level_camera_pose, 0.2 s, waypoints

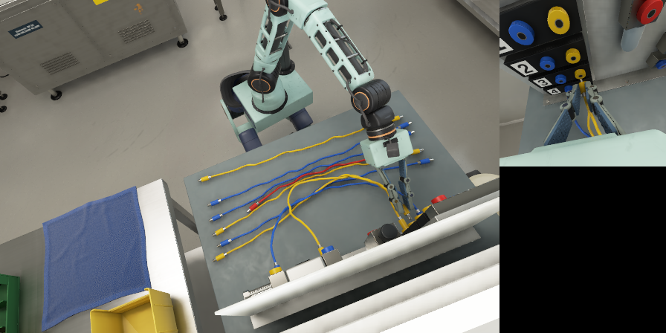R 239 794 260, 25 65 -72, -94 0 -33, 13. Camera 934, -17 88 44, 98 19 0
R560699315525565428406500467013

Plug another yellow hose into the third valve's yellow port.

R561699313525564428406500467000
